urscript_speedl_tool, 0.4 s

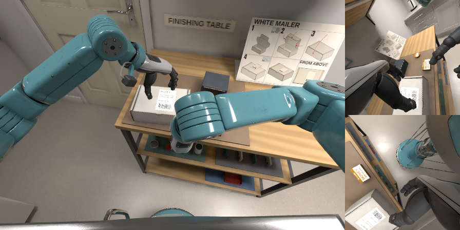R 16 401 248, -15 54 83, -10 83 -55, 65, tips 15 7 124, 21 87 126, 4 87 126. L -36 367 360, 0 100 0, -84 0 -54, 65, tips 15 -6 125, 21 -87 125, 4 -87 126. Base. Camera 1408, 0 81 58, 100 0 0

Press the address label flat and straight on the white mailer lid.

halt
